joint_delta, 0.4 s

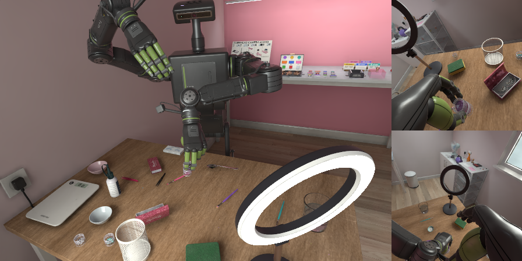R joints 120 30 -83 71 115 -78 37, 520 -56 494, -24 39 -89, 92 37 -8, 96, tips 15 -12 123, 21 106 124, 4 106 125, -13 107 122, -28 104 102. L joints 93 14 -96 89 -120 80 -80, 547 -17 166, -4 -16 -99, -95 -30 9, 22, tips 15 -28 124, 24 -66 125, 6 -65 125, -10 -43 56, -22 -42 51. Torso joints 374. Base. Camera 1202 111 621, -89 -12 -45, -10 99 -8

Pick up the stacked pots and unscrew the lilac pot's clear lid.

L511536557530565554620485t503476492i498512496m500512495r500500500l501501501 B500500500
